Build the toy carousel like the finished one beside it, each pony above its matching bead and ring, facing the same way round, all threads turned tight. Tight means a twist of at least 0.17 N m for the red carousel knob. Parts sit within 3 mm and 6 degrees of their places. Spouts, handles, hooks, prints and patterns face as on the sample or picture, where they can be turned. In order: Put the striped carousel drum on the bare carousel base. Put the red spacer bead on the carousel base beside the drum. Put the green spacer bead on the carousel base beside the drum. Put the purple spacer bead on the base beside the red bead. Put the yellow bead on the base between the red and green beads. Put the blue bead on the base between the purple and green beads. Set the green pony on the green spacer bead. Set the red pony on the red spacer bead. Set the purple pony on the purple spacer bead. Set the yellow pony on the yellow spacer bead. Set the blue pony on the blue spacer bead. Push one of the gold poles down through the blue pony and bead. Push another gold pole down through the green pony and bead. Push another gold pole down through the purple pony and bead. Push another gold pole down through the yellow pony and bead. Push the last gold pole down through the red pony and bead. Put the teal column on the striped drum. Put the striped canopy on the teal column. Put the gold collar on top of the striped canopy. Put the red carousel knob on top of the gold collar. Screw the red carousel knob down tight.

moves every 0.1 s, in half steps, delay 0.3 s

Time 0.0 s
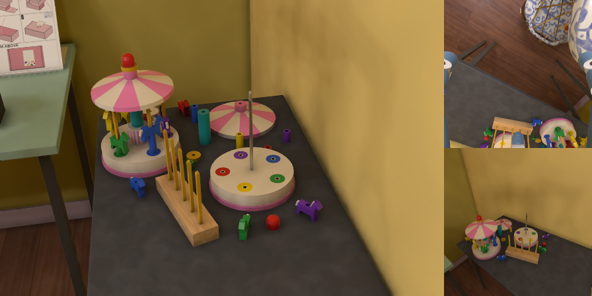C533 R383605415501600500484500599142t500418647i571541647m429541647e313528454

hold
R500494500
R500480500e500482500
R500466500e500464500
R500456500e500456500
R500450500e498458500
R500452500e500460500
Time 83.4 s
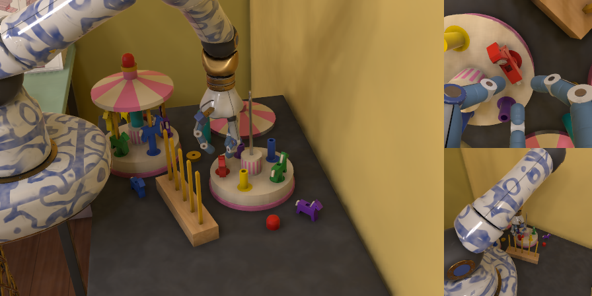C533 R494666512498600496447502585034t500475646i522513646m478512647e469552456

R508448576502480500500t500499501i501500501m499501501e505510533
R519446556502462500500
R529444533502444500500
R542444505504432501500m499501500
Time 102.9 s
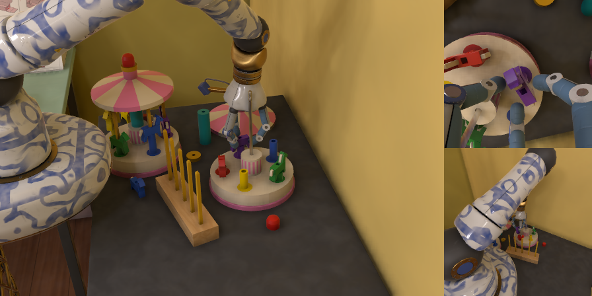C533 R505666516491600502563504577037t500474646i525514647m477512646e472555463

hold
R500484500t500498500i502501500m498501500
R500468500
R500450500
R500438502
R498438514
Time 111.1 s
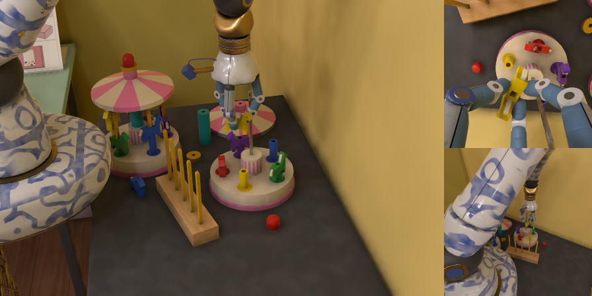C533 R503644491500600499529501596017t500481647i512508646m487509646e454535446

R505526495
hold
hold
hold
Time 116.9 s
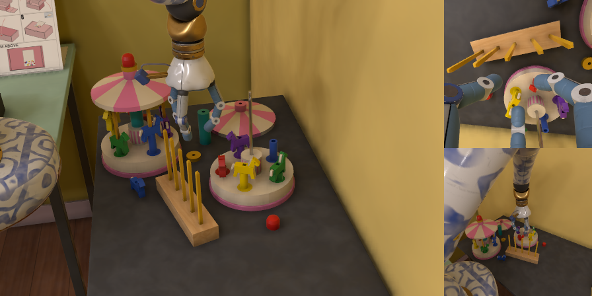C533 R480639486499600493531507595043t500471647i526515646m475515647e428534445

R416500529508476499500
R414508529508474499500
R423526526506476501500
R436546522506480501500
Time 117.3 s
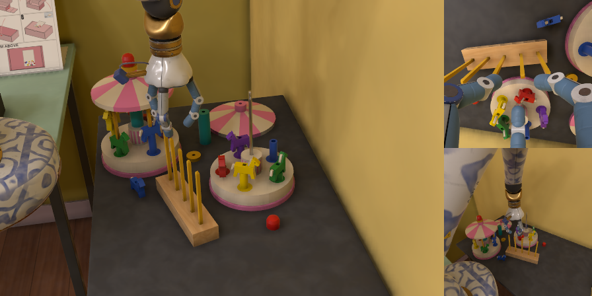C533 R465639491500600497516503599043t500471647i526515646m475515647e419527446

R451568516506486501500e531518509
R462582512504490501500
R474586508502492500500
R485582506
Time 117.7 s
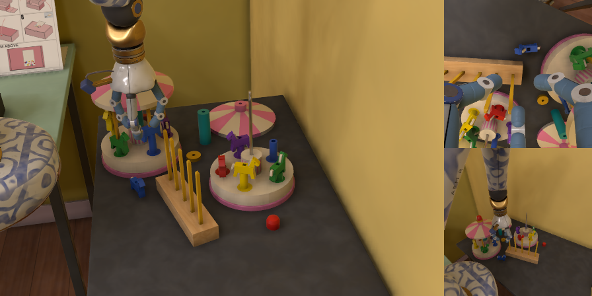C533 R449646497501600502500498600043t500471647i526515646m475515647e419527448

R491566503502498500500
R496546499
R500522498
R500506500
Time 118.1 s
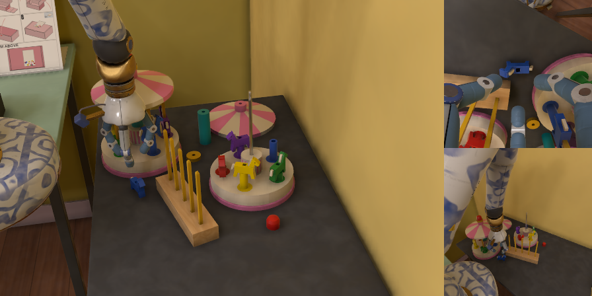C533 R444665498500600503495497600043t500471647i526515646m475515647e431535456

hold
hold
hold
hold
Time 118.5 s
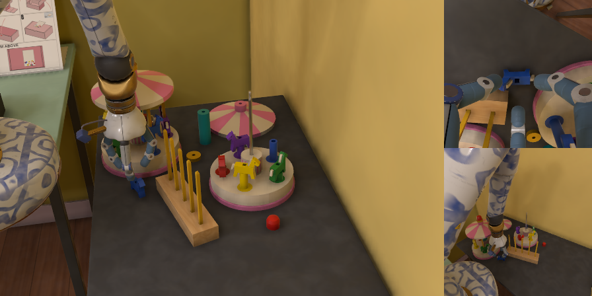C533 R444670498500600504495496600043t500471647i526515646m475515647e432536458

R502504500
R502508500498500500500
R502516500
R500524500
R500534498e521522518
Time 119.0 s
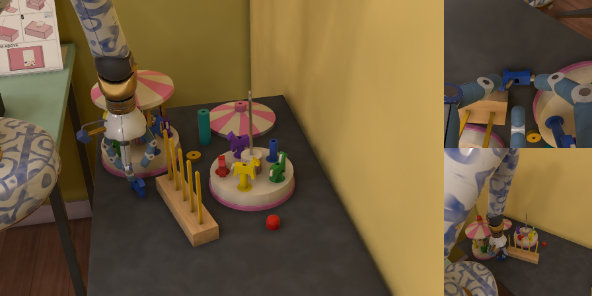C533 R444671498500600503495497600043t500471647i526515646m475515647e433537459

R500540500t500504500i498499500m502498500
R500536500t500506500i496498500m504497500
R500522500m504497500
R500510500t500506500i496498500m505498500
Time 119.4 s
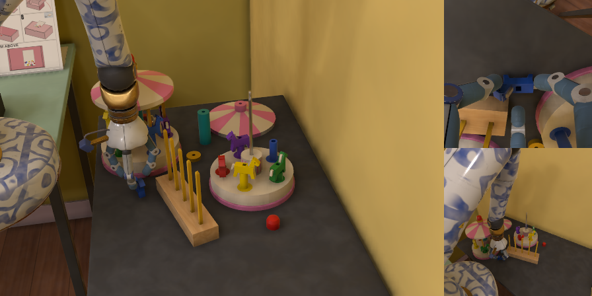C533 R444678498500600503495497600042t500471647i525515646m475515647e437541463

Rt500506500i496498500m505498500
Rt500506500i496498500m505498500
Rt500506500i496498500m504497500
Rt500506500i496497500m504497500
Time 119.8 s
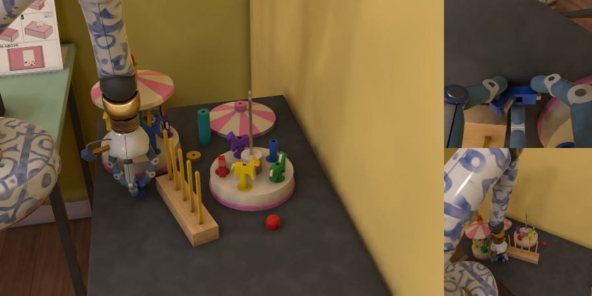C533 R444681498500600503495497600030t500479647i521512646m480512647e439543466

Rt500506500m505497500
R500496500t500500499i496497500m500500499
R500484500t500499499i496498500m500500499
R500468500i495498500
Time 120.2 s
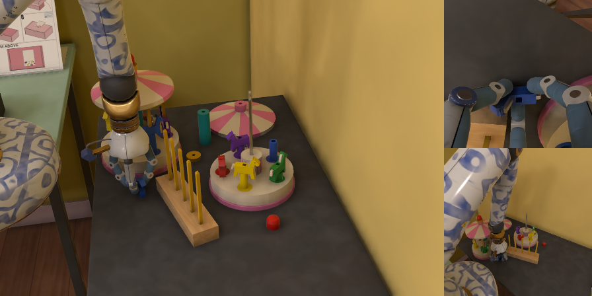C533 R444681498500600503495497600021t500485647i518510647m483510647e439543466

R500448500i495498500
R500434500i495498500
R500424498i494497499
R504418501500504500500i494497499
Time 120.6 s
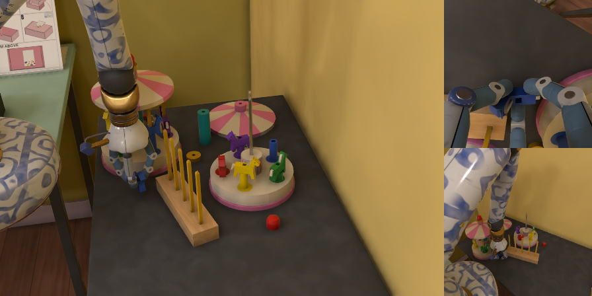C533 R445676498500600503495497600019t500484646i514507647m482510647e437541464

R512416502500516500500t500502499i496498498m504498498
R524416504500530502500t500503499i497499498m505497498
R542418505499550504500e461476479
R556422507500568502500e471482493
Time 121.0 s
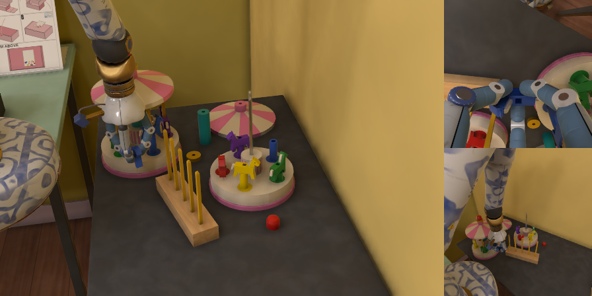C533 R446656498501600503500497600016t500484646i510504647m481510647e423529453

R565434509498580502500e484490510
R569448511498586502500
R573462512500588502500
R573472510498588500500
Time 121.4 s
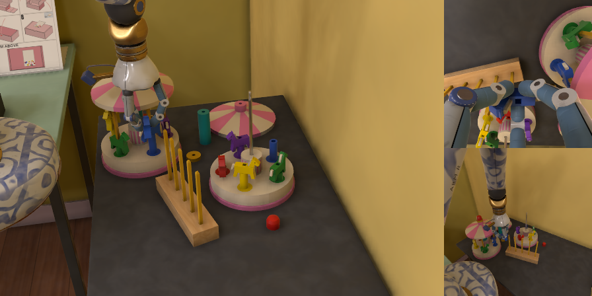C533 R457639500501600502546498589014t500486646i510504646m482510647e416524452

R567482509498582500500
R562486508498576498500
R550488506498560498500
R534492503498542498500
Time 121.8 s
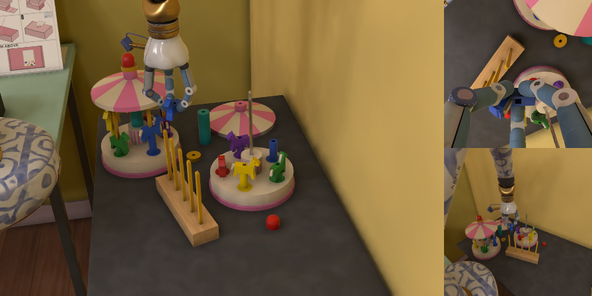C533 R472633502500600501591500541014t500486646i510504646m482510647e420526457

R518496501500522500500
R504498501500506500500
hold
R500500500500500498500
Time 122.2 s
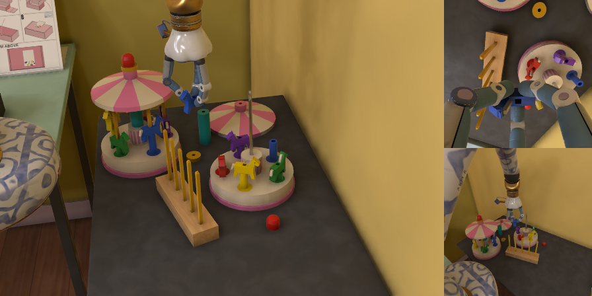C533 R480631503500600500600500508014t500486646i510504646m482510647e424529461

hold
hold
B501500500
B506503500
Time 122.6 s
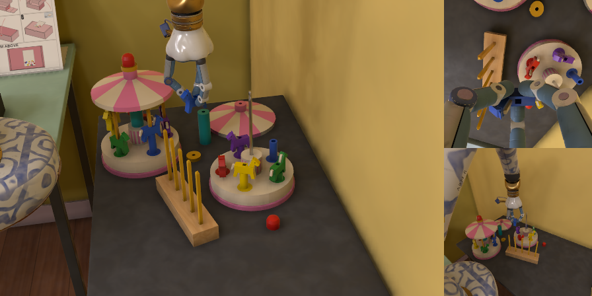C533 R480631503501600500600499508014t500486646i510504646m482510647e423528461

B515507500
R502500502 B524511500
B529513500
B530513500
B527512500
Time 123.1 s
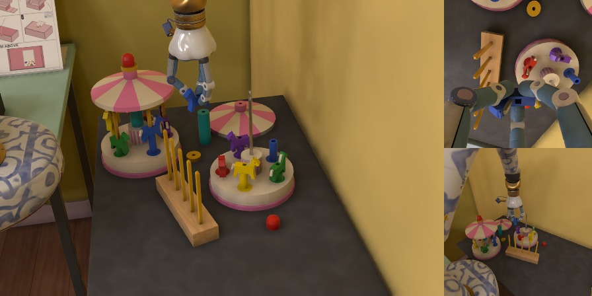C533 R483631505501600500600499508014t500486646i510504646m482510647e426528463

B520509500
B510505500
hold
hold
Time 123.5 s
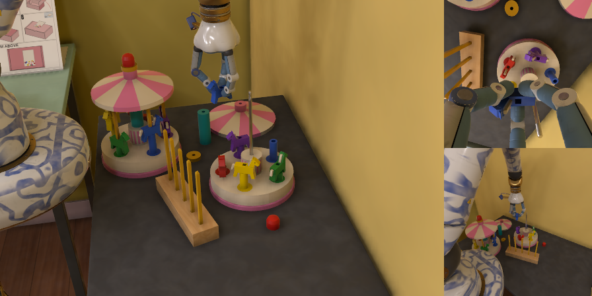C533 R495631513501600500600499508014t500486646i510504646m482510647e438528470

hold
hold
R502486500500502500500
R504474501500506500500
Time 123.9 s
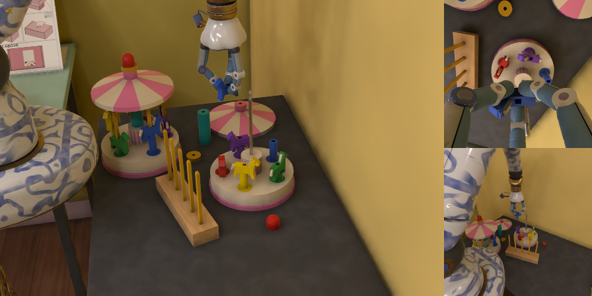C533 R497631514501600500600499508014t500486646i510504646m482510647e440528472

R510470500500520500500
R520472499498534500500
R533484499498554500500
R542496501498570500500
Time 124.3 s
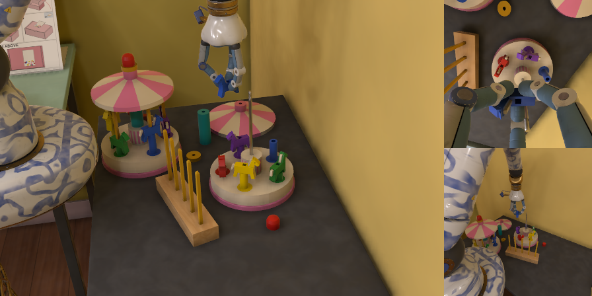C533 R498627514501600500600499504014t500486646i510504646m482510647e438527472

R549504500496578499500
R549510500496580497500
R549514500496582497500
R549518498497582495500e533532524
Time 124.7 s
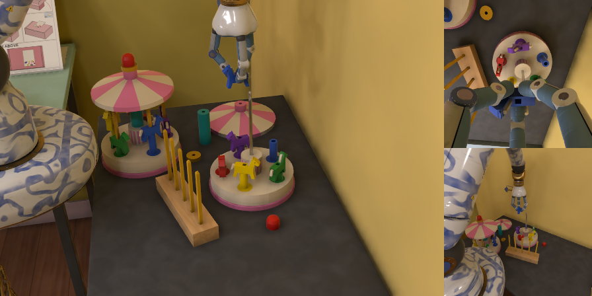C533 R504624514501600499594499466014t500486646i510504646m482510647e441529476

R549524500497578495500e533536522
R542534501497570495500
R532550501497554495500
R522564500499536496500
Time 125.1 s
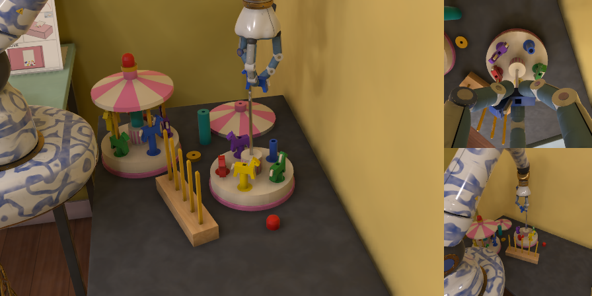C533 R515627514500600496556497418014t500486646i510504646m482510647e448536482

R512576498500520498500
R502580498
R498568502
R498548500500500498500
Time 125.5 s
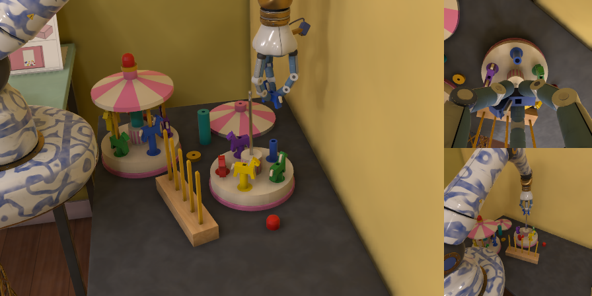C533 R523640514500600494515494401014t500486646i510504646m482510647e456547487

R500524498
hold
hold
hold
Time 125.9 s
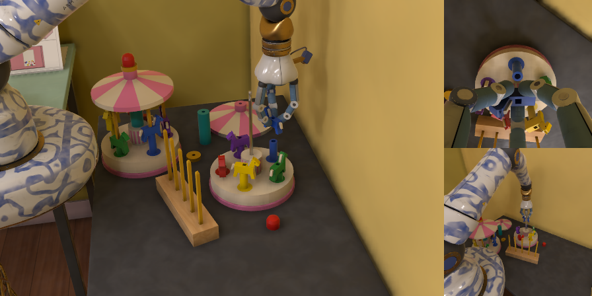C533 R523653514500600494514494401014t500486646i510504646m482510647e459551488

hold
R500504500
R500510502
R500516502500502502500
R500520500
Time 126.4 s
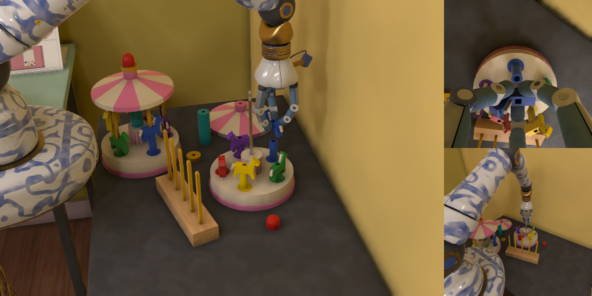C533 R524654514500600495514495401014t500486646i510504646m482510647e459551488

R500524500
R500526500
R502520500
R500514500
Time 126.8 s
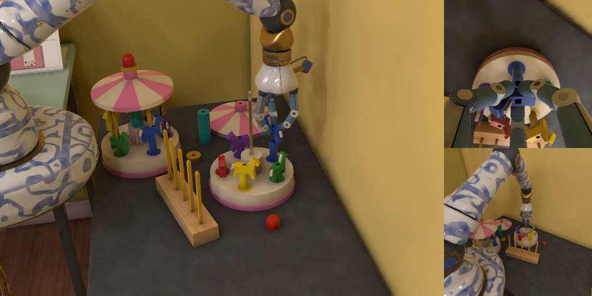C533 R523659514499600494513494401014t500486646i510504646m482510647e461554489

R498508500
hold
Rt500498500i501502500m503499499
Rt500493500i507506500m499501499
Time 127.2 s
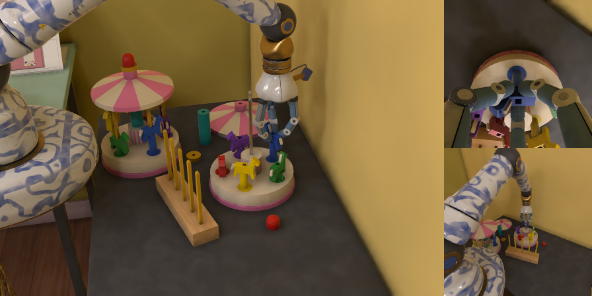C533 R523662514499600494513495401014t500486646i510504646m482510647e462556490

Rt500490501i511508501m497502500
Rt500490501i511508501m496502500
Rt500495500
Rt500498500i503502500
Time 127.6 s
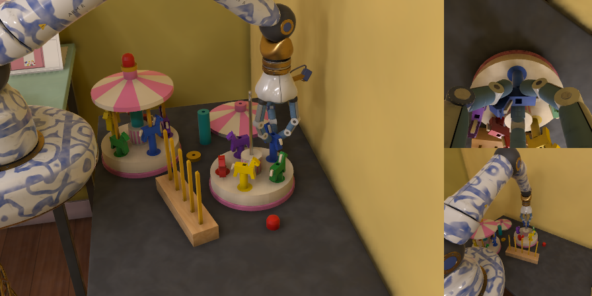C533 R523662514499600494513495401023t500480646i515508646m481511646e462556490

hold
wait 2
R500494500
R500486500
R500482500
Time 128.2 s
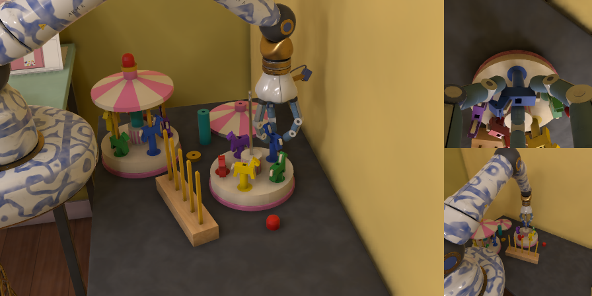C533 R523662514499600494513495401034t500475647i522512647m478513647e462556490

R500478500e497492491
R500474500
R500468498
R498458500
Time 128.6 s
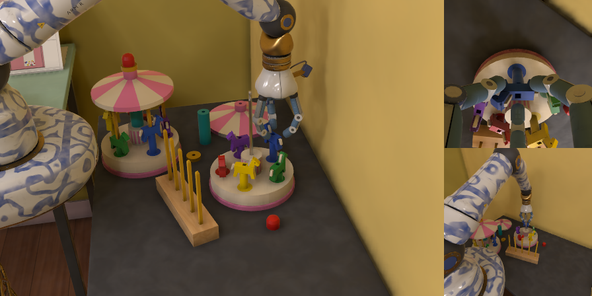C533 R524659514499600494513495401034t500475647i522512647m478513647e461555489

R500448500
R500438500
R498430500t500503500i497499500m503499500
R488432502t500505500i495498500m505498500
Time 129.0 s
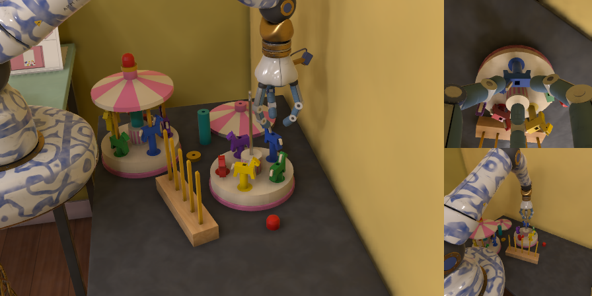C533 R523649514500600494513495401034t500475647i522512647m478513647e458550488

R475438502t500505500
R451456502502498502500t500501499i498499499m502499499
R429478503502496502500t500503499i496497498m504497498
R411498500502488500500t500501499i498499499m502499499
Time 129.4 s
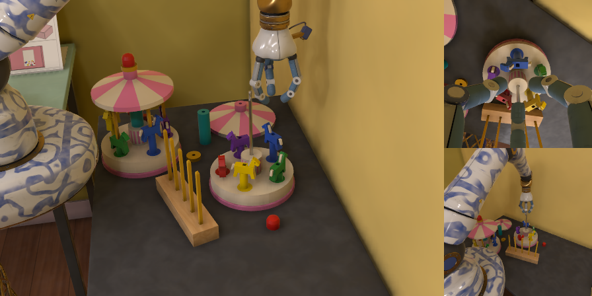C533 R521634514500600495513495401026t500479647i518511647m481511647e452542487

R399512496502478500500t500503499i497498499m503498499e445448477
R395516487504470503500t500502500
R396518477504466503500
R398520469502466502500
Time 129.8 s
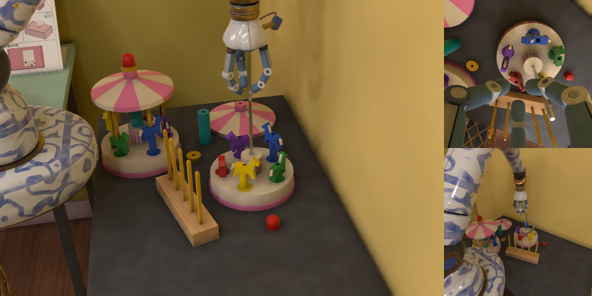C533 R502633514501600496523496403021t500481645i515509645m484509645e440530483

R401520464502470502500t500499501i502501501m499501501
R409520459504478501500t500501500i499499500m501499500
R418518458504486501500t500499501i502501502m498501502
R437514465m499500501
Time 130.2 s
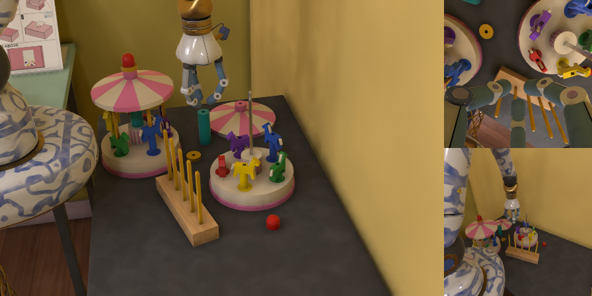C533 R482637509501600498544498410018t500483646i514508645m485509645e430522479

R458512475i502501501
R478508486
hold
hold
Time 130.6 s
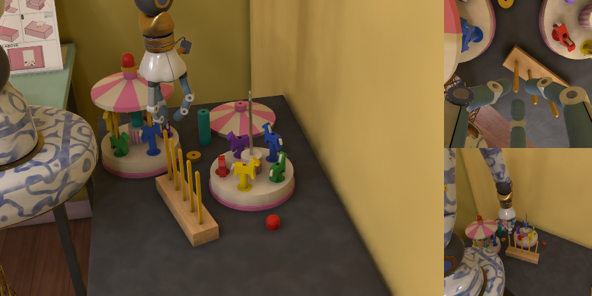C533 R465641501501600500552499414021t500482647i516509647m484509647e418517476

hold
R500502500
R500508500
R500514500502502500500
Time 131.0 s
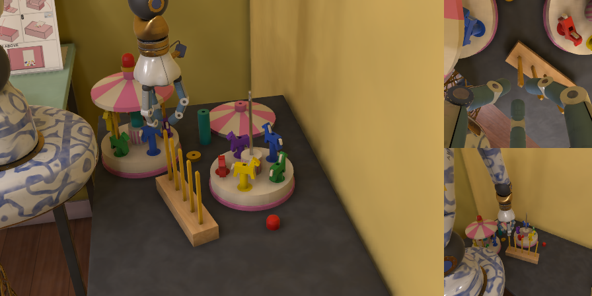C533 R464642500501600500551499414021t500481647i516509647m484509647e418517476

R502518500
R500528500500502500500
R500536500t500503500i497499500m503499500
R500530500t500505500i496498500m504498500
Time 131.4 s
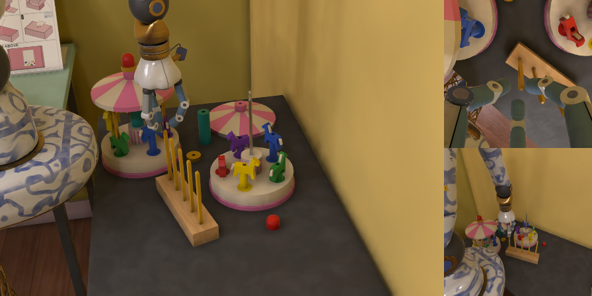C533 R464644500501600501551500414021t500481647i516509647m484509647e419517476

R500518500t500505500i496497500m504498500
R498508500t500505500i495497500m505497500
Rt500505500i495497500m505497500
R500500500t500505500i495497500m505497500
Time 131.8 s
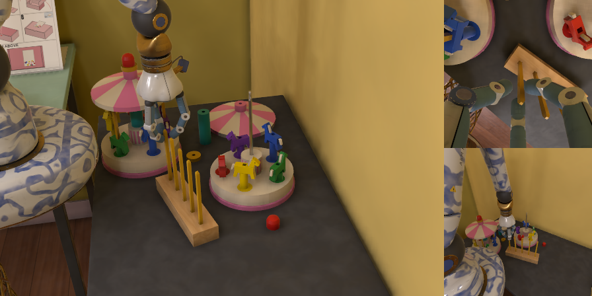C533 R464651500501600500550500413014t500486647i513508647m487508647e426520477

Rt500505500i495497500m505497500
Rt500505499i499500499m500500499
Rt500502499i495498498m504498498
R500498500t500504497i491496495m509496495
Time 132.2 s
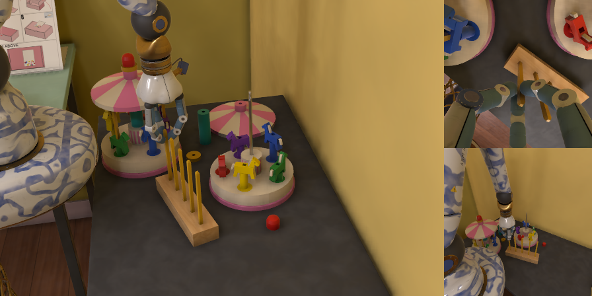C533 R464651500501600500550500414004t500491647i510505648m490505648e426520477

R500486500t500505497i489494494m512494494
R500470500t500506497i489495494
R500452500
R506440503t500505497
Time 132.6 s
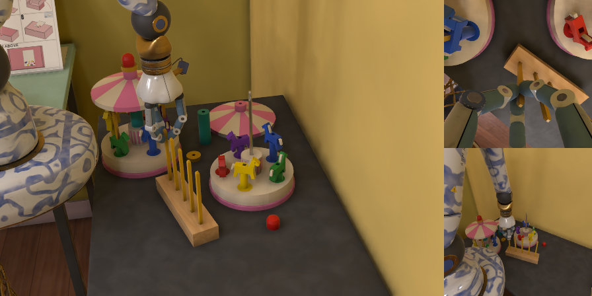C533 R464650500501600500550500414001t500494646i509504647m491504647e425520477

R518436511500498500500i489496494
R533440520m511496494
R552450529500496502500
R569456536500494502500
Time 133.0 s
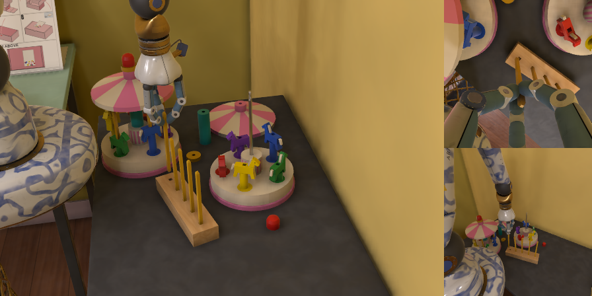C533 R466638501501600500551500414000t500494645i509503647m491503647e416516476

R579462537500494500500e549518500
R583464536500494500500
R589466529500496500500
R593470523500494498500
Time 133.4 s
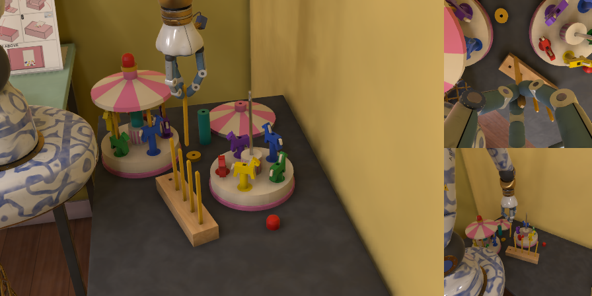C533 R480627509500600500554500416000t500494645i509503647m491503647e422518476

R595474515502494498500
R594478507502494498500
R593484501500494498500
R584490497500494498500
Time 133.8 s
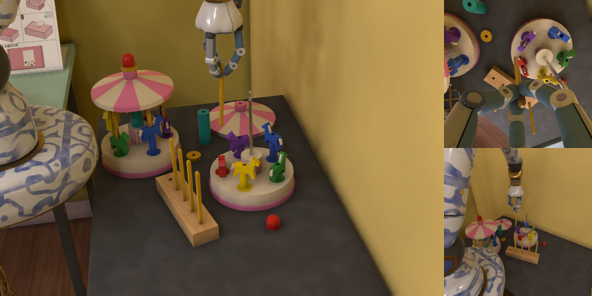C533 R500620514500600500558501418000t500494645i509503647m491503647e435525478

R567496497500496498500
R547498498
R524500500500498498500
hold
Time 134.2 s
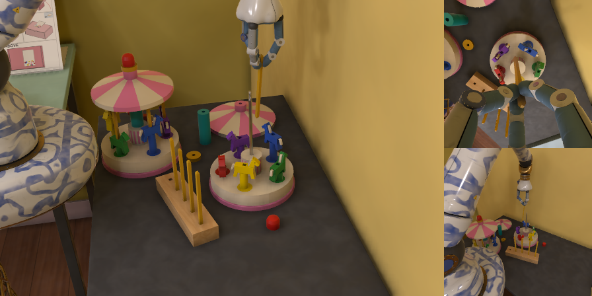C533 R518618514499600501561501421000t500494645i509503647m491503647e447535479

hold
Rt500504498i488497494m512497494
R500500498
R499502496494500497500
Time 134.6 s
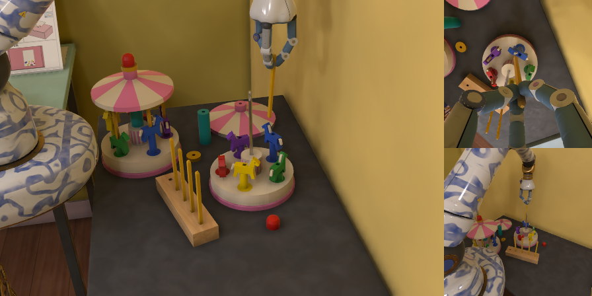C533 R521618514500600501562501421000t500494645i509503647m491503647e449537480

R495504493491500494500
R495506493489502492500
R495506493489502492500
R497504495
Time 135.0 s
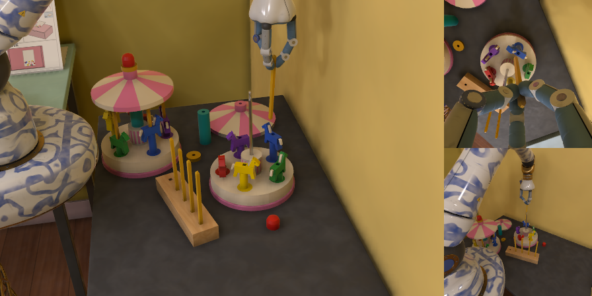C533 R521618513502600497561496421000t500494645i509503647m491503647e448536481

hold
hold
hold
R501508504
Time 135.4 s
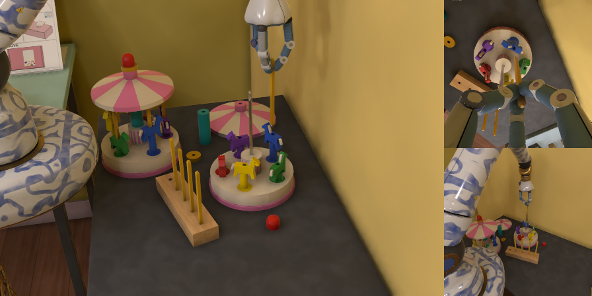C533 R520619511506600492560491421000t500494645i509503647m491503647e447535482

R503518509500498500500
R504524513
R502528512
R503526509
